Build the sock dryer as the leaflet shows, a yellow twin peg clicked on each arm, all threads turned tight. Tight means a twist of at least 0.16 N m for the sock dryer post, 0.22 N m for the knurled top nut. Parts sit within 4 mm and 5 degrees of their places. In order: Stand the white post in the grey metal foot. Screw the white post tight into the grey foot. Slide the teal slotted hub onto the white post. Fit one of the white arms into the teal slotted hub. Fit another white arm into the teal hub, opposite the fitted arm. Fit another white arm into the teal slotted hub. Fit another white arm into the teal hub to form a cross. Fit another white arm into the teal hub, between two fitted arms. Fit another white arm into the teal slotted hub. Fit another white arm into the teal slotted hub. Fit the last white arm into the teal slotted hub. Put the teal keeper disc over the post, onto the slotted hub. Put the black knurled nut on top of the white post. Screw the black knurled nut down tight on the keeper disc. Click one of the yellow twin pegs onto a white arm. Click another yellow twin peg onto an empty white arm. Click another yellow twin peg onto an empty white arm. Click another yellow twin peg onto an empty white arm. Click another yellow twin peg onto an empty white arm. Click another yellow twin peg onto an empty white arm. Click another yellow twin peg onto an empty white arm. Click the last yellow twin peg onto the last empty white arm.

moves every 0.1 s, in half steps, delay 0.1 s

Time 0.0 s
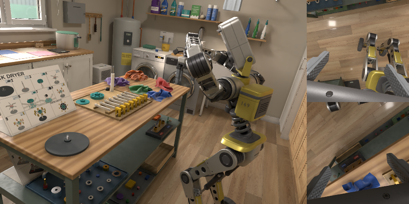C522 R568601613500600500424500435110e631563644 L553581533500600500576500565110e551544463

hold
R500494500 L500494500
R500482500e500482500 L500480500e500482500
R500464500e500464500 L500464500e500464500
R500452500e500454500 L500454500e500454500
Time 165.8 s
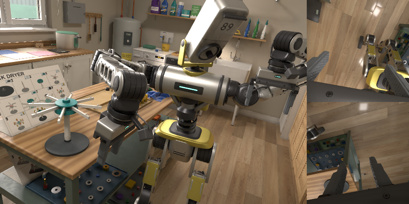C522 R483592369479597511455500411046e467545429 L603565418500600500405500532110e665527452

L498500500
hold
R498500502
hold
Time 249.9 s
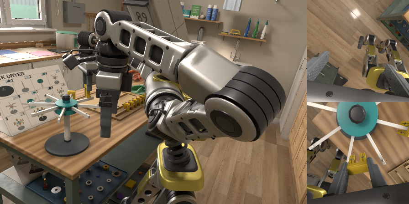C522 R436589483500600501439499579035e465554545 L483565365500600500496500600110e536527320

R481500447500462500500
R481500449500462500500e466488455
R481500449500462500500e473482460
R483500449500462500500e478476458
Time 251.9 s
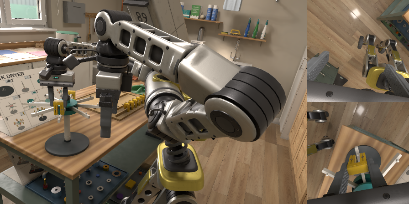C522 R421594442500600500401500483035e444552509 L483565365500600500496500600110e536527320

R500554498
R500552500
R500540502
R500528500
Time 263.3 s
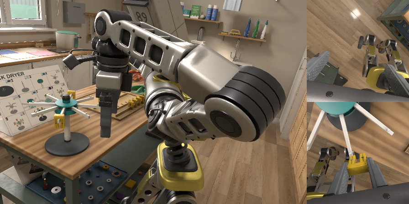C522 R449593483500600500481500598035e469555548 L482565365500600500496500600110e536527320

hold
hold
hold
hold
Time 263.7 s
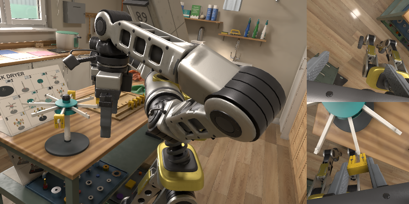C522 R449593480500600500484500599035e468555548 L483565365500600500496500600110e536527320

hold
hold
R502500502
hold
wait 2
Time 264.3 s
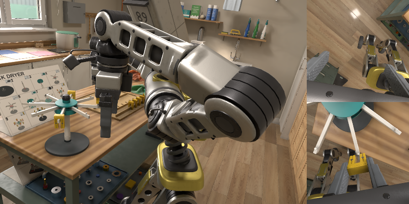C522 R449593481500600500483500599035e468555548 L483565365500600500496500600110e536527320

R498524502
R498548502500498500500
R500556502
R500550500
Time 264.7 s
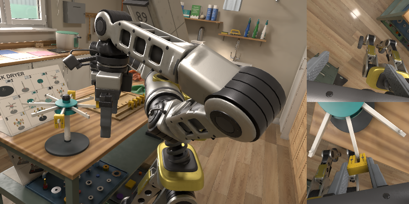C522 R449601481500600500483500598035e468559549 L482565365500600500496500600110e536527320

R500540500
R500528500
R500520500
R500520500
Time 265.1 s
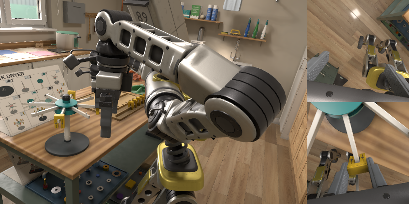C522 R449607481500600500483500598035e469561549 L483565365500600500496500600110e536527320

R500518500
hold
hold
R500500500
R500492500
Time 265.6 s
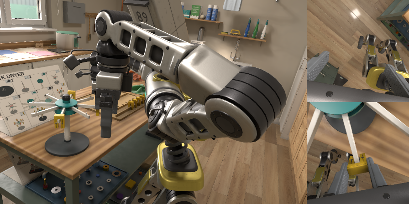C522 R449608481500600500483500598035e469562550 L483565365500600500496500600110e536527320

R500488500
R500488500
R500492500
hold
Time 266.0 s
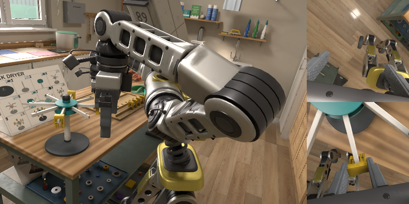C522 R449606481500600500483500598035e469562549 L482565365500600500496500600110e536527320

hold
R502504500
R502510500500500500513
hold
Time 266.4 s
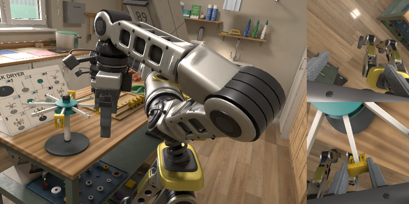C522 R449607481500600500483500598035e469562550 L483565365500600500496500600110e536527320

hold
hold
hold
hold
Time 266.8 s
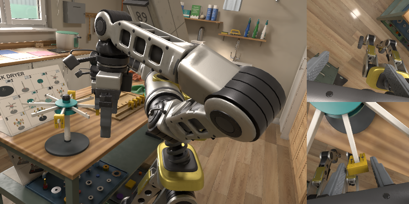C522 R449607481500600500483500598048e469562550 L483565365500600500496500600110e536527320

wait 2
R500476500
R501454506500498500504
R509456534500490500500
R519476567500482500500
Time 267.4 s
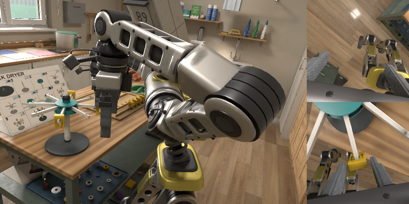C522 R449602481500600500482500598050e469560550 L482565365500600500496500600110e536527320

R525502592500478500500
R526524603500478500500
R528534605500476500500
R528534603500476500500
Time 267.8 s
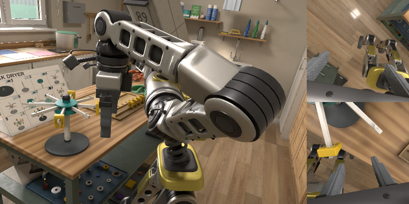C522 R455603502500600500466500594052e495565563 L483565365500600500496500600110e536527320

R528534603500476500500
R528534603502476500500
R528534603502476500500e609514499 Le502500500
R528536603500476500500
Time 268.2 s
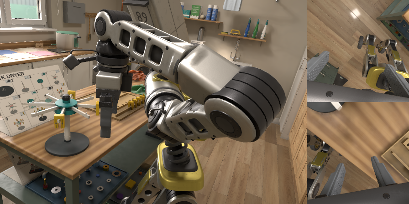C522 R460609522500600500452500588052e516567566 L483565365500600500496500600110e536527320

R526536603500476500500
R528536603502478500500
R528536603502476500500e559504480
R528534603502476500500e549506483
